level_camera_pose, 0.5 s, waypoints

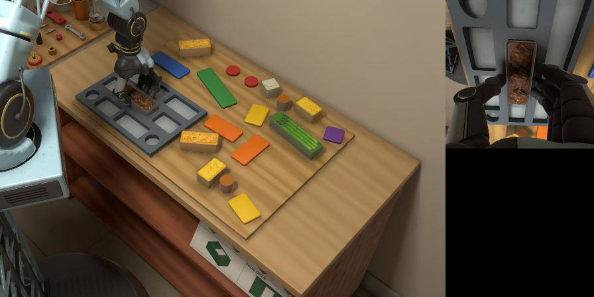R -251 1178 1255, -1 100 0, 68 0 74, 51, tips 0 -39 176, 30 35 178, 0 35 178, -30 35 178. Base. Camera 1243, 1 75 66, 100 -2 0
R437795564499600500568500574051t500500500i500500500m500500500r500500500 B500500500

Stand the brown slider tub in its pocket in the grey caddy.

R444782565499600500568500574059t500497500i500504500m500504500r500504500
